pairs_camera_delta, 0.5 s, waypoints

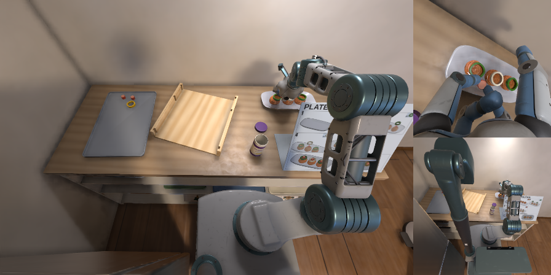R 392 -218 856, 18 6 98, 94 28 -19, 15, tips 0 -17 159, 100 0 155, 0 16 158, 24 0 99. Base. Head 0 58. Camera 698, 0 -54 -84

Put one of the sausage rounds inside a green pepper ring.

position x=+111 y=-26 z=+15 rotation rx=+0.2 ry=+1.4 rz=+2.5 grip=-14 thumb thumb_x=+0 thumb_y=+10 thumb_z=-4 index index_x=+0 index_y=+0 index_z=+0 middle middle_x=+0 middle_y=-14 middle_z=-7 ring ring_x=+0 ring_y=+0 ring_z=+0 | base forward=+0 left=+0 turn_left=+0.0
